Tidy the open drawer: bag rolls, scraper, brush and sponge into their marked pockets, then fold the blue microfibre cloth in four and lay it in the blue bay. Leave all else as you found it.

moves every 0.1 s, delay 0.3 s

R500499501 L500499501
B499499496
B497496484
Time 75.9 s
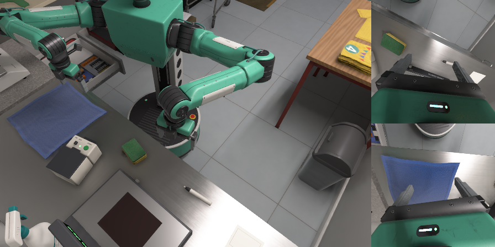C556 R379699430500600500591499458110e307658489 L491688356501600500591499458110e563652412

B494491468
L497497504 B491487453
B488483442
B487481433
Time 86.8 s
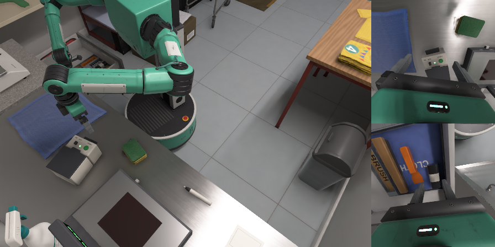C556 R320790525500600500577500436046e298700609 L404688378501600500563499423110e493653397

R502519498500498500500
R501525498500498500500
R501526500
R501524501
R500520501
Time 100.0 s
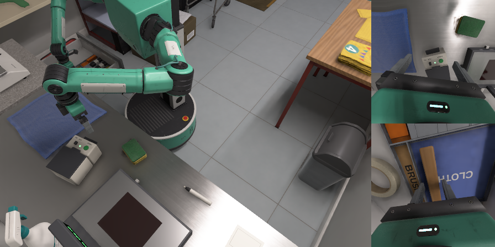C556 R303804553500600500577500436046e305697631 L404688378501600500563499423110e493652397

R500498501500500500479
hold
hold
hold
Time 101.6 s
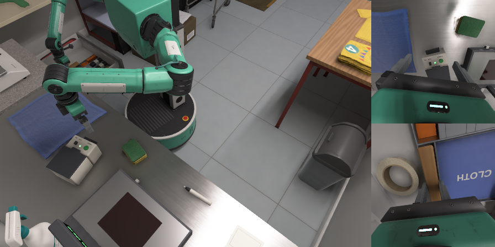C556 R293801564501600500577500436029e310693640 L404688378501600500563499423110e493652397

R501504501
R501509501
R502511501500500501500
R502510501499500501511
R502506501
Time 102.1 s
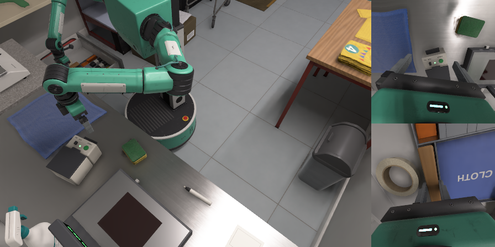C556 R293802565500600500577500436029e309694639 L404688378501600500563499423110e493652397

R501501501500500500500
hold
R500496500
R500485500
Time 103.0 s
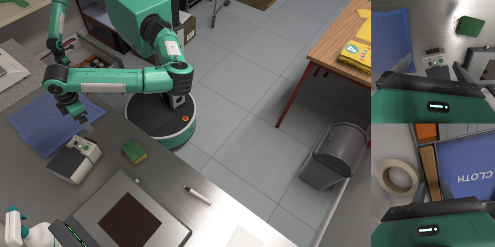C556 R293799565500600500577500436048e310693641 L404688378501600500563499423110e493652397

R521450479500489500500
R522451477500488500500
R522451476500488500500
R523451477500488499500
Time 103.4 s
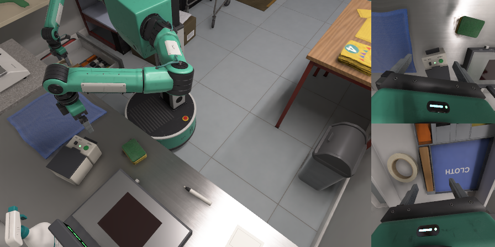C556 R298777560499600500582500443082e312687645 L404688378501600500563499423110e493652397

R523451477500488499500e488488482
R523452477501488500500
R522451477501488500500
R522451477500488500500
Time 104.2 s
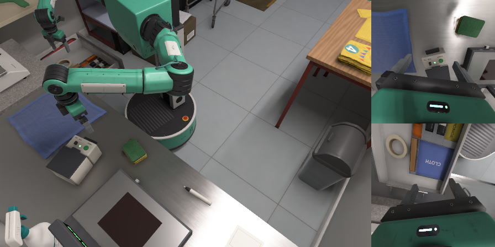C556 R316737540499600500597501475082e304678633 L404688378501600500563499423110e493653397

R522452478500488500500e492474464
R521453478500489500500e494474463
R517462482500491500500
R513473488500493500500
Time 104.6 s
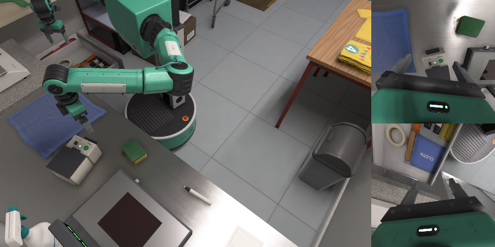C556 R327714529500600500600500494082e299667616 L404688378501600500563499423110e493653397

R507486494
R502494499
hold
hold
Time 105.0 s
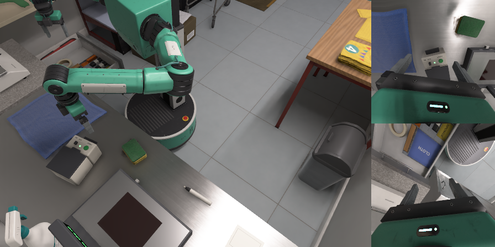C556 R333700522499600500600501506082e298660607 L404688378501600500563500423110e493652397

hold
hold
R501500501
hold
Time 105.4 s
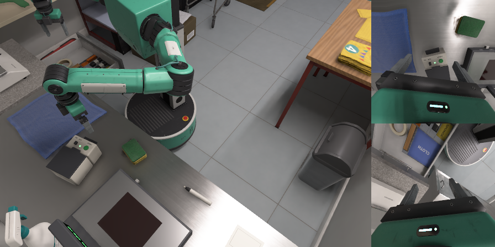C556 R334699522499600500600501507082e298660606 L404688378501600500563500423110e493652397

hold
R500500501
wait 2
B501502502
B503507510
R501499501 B506515522
B509523534
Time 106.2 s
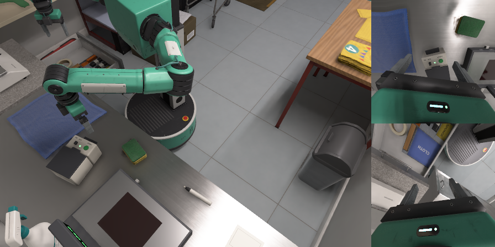C556 R334699521499600500600501507082e298660606 L404688378501600500563499423110e494652397

B512531545
B514538555
B516544563
B517548570
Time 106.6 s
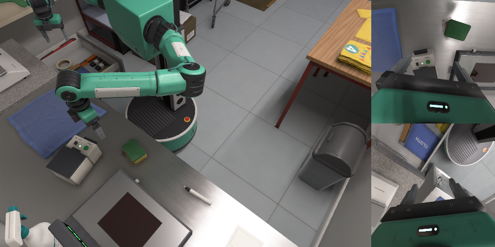C556 R339699503500600500599500516082e296660583 L423688366501600500570499429110e510652393

B518552575
B519555580
B519556581
B519555581
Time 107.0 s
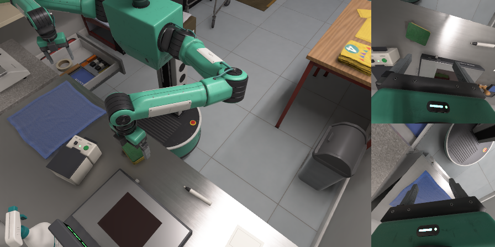C556 R356699468500600500595500532082e298660547 L461688348501600500581499442110e537652389

B518554579
B518552576
B517548570
B516543563
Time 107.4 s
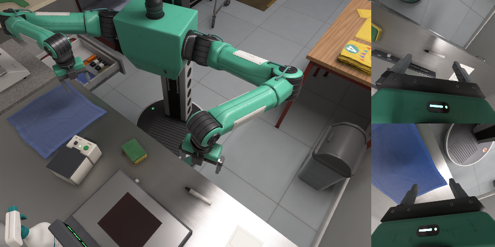C556 R388699426499600500584500554082e313660490 L518688334501600500593500462110e582652392

B513537554
B511530544
B509523533
B506515522
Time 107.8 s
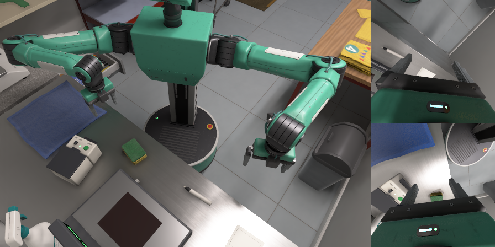C556 R425699395499600500571501570082e342660436 L572688333500600501599500483110e627652406

B503506510
hold
hold
hold
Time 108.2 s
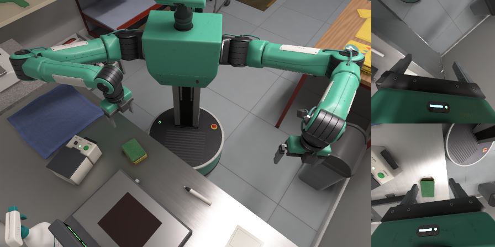C556 R438699388499600500566501575082e352660423 L589688336500600501599500490110e638652412

hold
R506499491500502500500 L501500501
R509500480500505500500
R513503468500509500500
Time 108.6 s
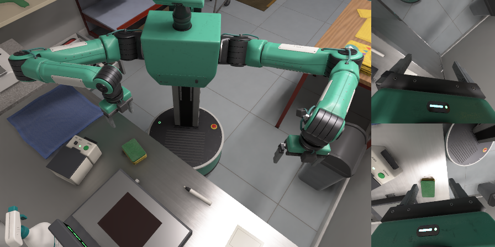C556 R437699388500600500566501575082e352660422 L588688336501600500599499490110e638652412

R516508463500510500500
R516518465500509500500e521504475
R513526472499506500500e515508481
R508527484e508512488
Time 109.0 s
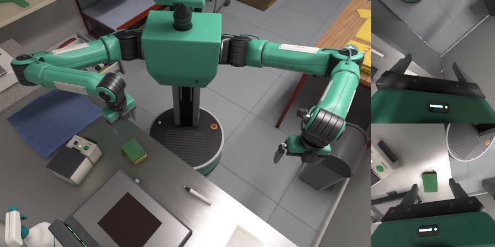C556 R442701376500600500574500568082e359660413 L588688336501600500599499490110e638652412

R503522495e503511494
R500513500
hold
hold
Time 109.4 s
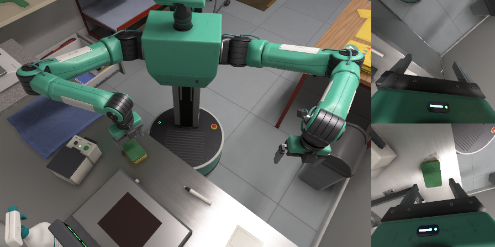C556 R446711367499600500577500564082e363663408 L588688336501600500599500490110e638652412

hold
hold
R497509501500501499500
R496520501500502499500
R496527501
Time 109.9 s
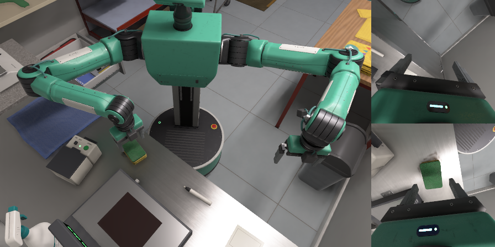C556 R446712367499600500577501564082e363664408 L588688336501600500599500490110e638652412

R499527501
R500525501
R500521501
R499513502
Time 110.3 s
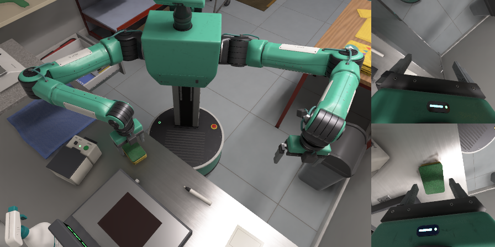C556 R445722367500600500578500562082e361669408 L588688336501600500599500490110e638652412

hold
hold
R500499501500500500475
hold
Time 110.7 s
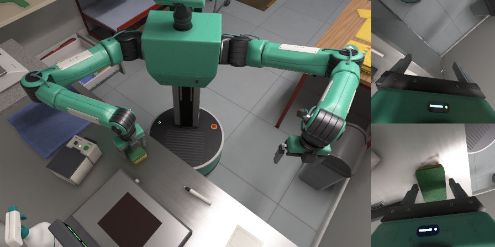C556 R445729367500600500578500562082e361672408 L588688336501600500599500490110e638652412

hold
hold
R499498501
R499489501
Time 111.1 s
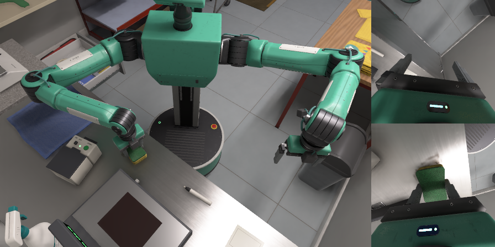C556 R445728367500600500578500562058e361672408 L588688336501600500599500490110e638652412

R500477500e502486500
R500464500
R500456501
R499453501
R499455501
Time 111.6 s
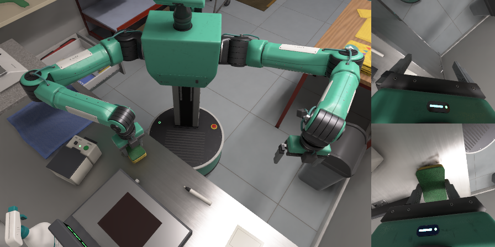C556 R445724367500600500578500562058e361670408 L588688336501600501599499490110e638652412

R499464501
R499475501
R499487501
hold
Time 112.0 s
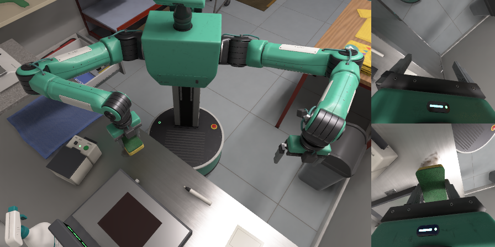C556 R445704367500600500578500562058e363660409 L588688336501600500599500490110e638652412

hold
hold
B499499497
B498496489
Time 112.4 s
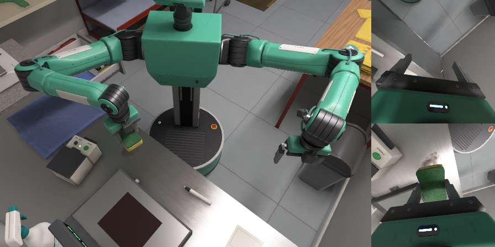C556 R445699367500600500578500562058e363659409 L588688336501600500599500490110e638652412

B495492478
B493488466
B490485454
B488482444
B485479436
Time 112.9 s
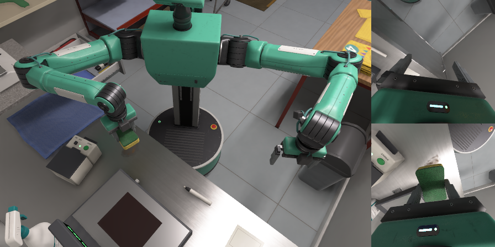C556 R441699370500600500580500560058e359659414 L583688334500600501599500487110e634652409

B484477429
B483475424
B482474420
B482474419
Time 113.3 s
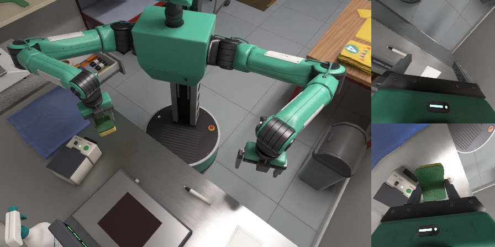C556 R416699386500600500588500547058e342659443 L550688328501600500596500472110e614652394

B482474420
B482475423
B483477428
B485479435
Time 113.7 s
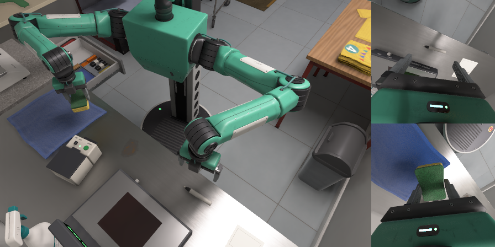C556 R385699416500600500597500525058e327659488 L503688329501600500587499451110e580652379

B488481443
B490484453
B492488463
B495492475
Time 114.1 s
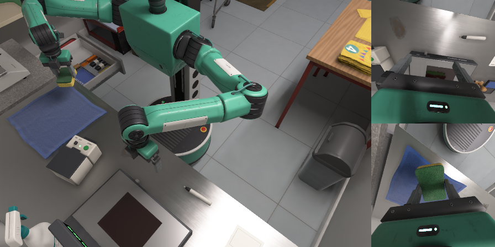C556 R364699450500600500600500504058e322659532 L461688340501600500575499433110e546652372

B498496487
hold
hold
R501499500
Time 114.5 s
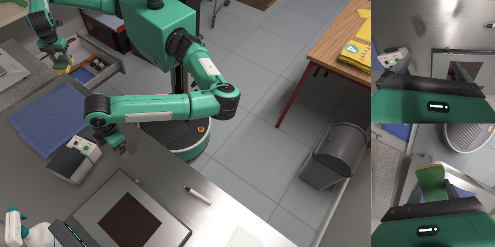C556 R355699470500600500600500493058e323659557 L438688350501600500566499425110e527652372

hold
L500498502
hold
hold
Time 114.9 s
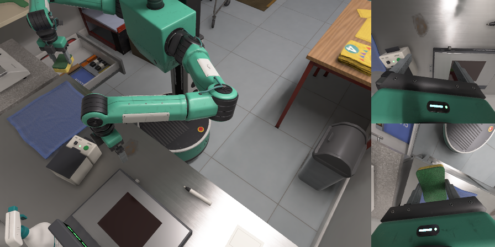C556 R355699470500600500600500492058e323659556 L438688349501600500566500425110e527652372

R495501514500502500500
R489502529500505500500
R482503544500508500500
R479504551500510500500
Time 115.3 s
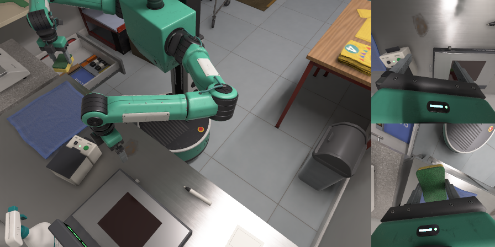C556 R355699470500600500600500492058e323659556 L438688350501600500566500425110e527652372

R478505554500510500500e508510558
R478505554500510500500e512510559
R480507554500510500500
R482511554501510500500
